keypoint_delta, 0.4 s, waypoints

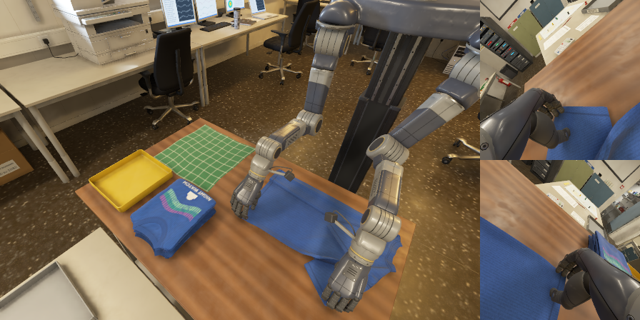R 37 698 488, 0 100 0, -63 -1 -78, 32, tips 15 23 124, 21 70 125, 4 70 125, -12 71 122, -28 73 109. L 256 698 232, -1 100 0, 62 1 78, 31, tips 15 -24 124, 21 -70 125, 4 -70 125, -12 -70 122, -28 -73 110. Base. Camera 1514, 1 68 73, 100 -1 0

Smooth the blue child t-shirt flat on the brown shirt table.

R501503500494499495505500509t501510498i500495499m500497499r500495500l500495500 L500504500496499495505499507t500491498i500504499m500502499r500505500l500506500 B500500500
